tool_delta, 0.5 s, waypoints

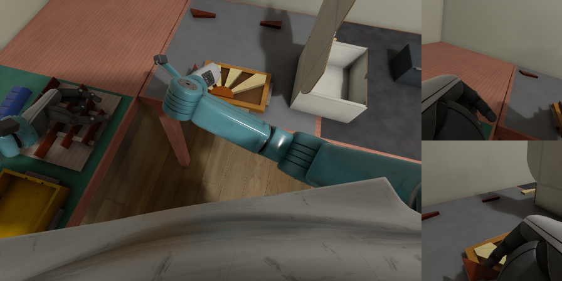R -38 469 425, -34 71 61, 87 0 49, 10, tips 16 28 125, 15 62 126, 6 44 67. L -276 417 273, 77 57 27, 32 0 -95, 25, tips 15 -18 125, 15 -74 125, 7 -44 74. Base. Head -9 66. Camera 538, 0 91 41, 100 0 0

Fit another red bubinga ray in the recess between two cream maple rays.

R495545527500502499490t500506499i500495499m500500501 L500500500500500500499t500500500i500500500m500500499 B500500500
